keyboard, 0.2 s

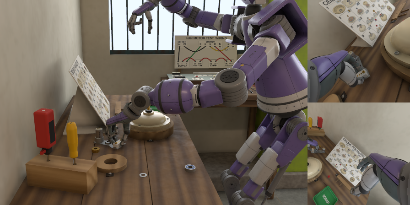R -58 116 1542, 0 100 0, -94 0 -33, 62, tips 15 8 125, 24 86 126, 6 85 125, -10 40 66. L -127 487 1099, -5 100 2, 90 5 -44, 15, tips 14 -31 124, 24 -61 126, 6 -61 125, -10 -43 56. Base. Camera 509, 0 29 96, 100 -1 0

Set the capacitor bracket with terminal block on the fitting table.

L> x13 thumb -2 16 5 index 2 -10 3 middle 0 -7 3
